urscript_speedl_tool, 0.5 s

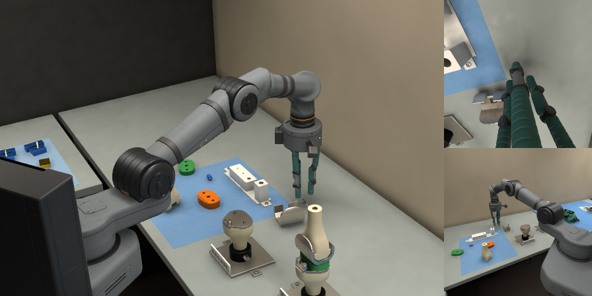R 160 1040 1706, 0 100 0, 58 0 81, 29. Base. Camera 1081, -3 47 88, 100 5 0

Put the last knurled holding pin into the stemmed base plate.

speedl(in_tool([0.006, 0.003, 0.044, 0.01, -0.02, -0.04]), a=5)
rq_move(197)
set_base([0.000, 0.000, 0.000])
